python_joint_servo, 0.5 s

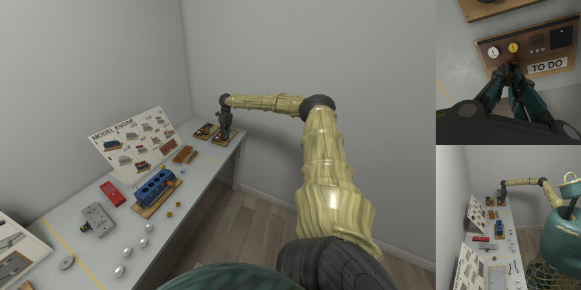R joints 110 57 58 77 -76 -78 -164, 829 -550 75, 0 0 -100, -1 -100 0, 13. Torso joints 560. Base. Camera 124 -48 622, 68 -43 -60, -53 -85 0
arm.servo_j([1.925, 0.998, 1.012, 1.348, -1.321, -1.370, -2.858])
arm.gripper.move(0.013)
torso.move(0.560)
base.move(0.000, 0.000, 0.000)

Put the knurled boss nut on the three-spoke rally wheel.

arm.servo_j([1.912, 0.998, 1.004, 1.348, -1.322, -1.350, -2.859])
arm.gripper.move(0.000)
